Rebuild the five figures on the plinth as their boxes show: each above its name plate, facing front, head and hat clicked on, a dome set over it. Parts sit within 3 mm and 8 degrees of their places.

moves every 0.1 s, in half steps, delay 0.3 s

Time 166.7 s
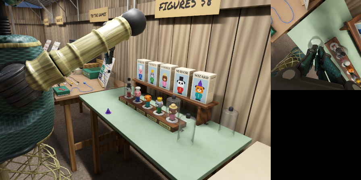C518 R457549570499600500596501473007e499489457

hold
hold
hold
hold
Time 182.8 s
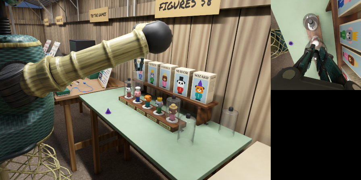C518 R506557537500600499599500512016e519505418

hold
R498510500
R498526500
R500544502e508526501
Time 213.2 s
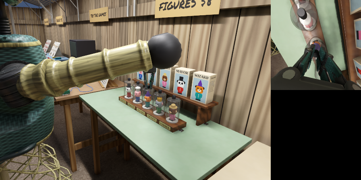C518 R522579515500600499600500503016e523514396

hold
hold
hold
R500498502
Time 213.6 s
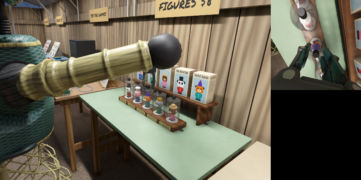C518 R522580515500600499600500503050e523514395

R500488502e500502500
R498474500
R486456490
R473440482
R462436476
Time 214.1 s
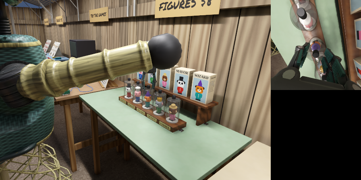C518 R522578515500600499600500503050e522514395

R457442472
R466460475
R479476485
R491490495
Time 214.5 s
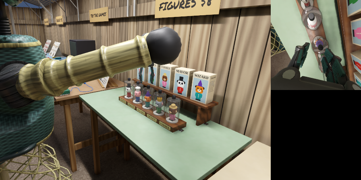C518 R514565510501600500600499503050e520507390

hold
hold
hold
hold
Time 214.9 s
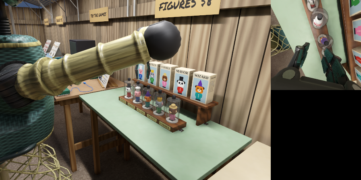C518 R512561508500600499600500503050e519505388

hold
hold
hold
hold
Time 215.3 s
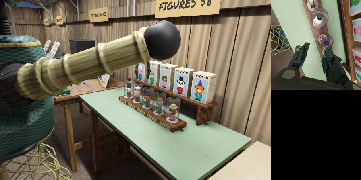C518 R512561508500600499600500503050e519505388

hold
hold
hold
hold
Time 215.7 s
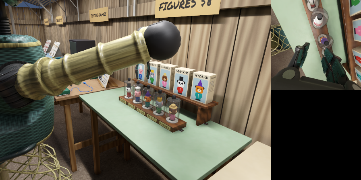C518 R512561508500600499600500503050e519505388

done
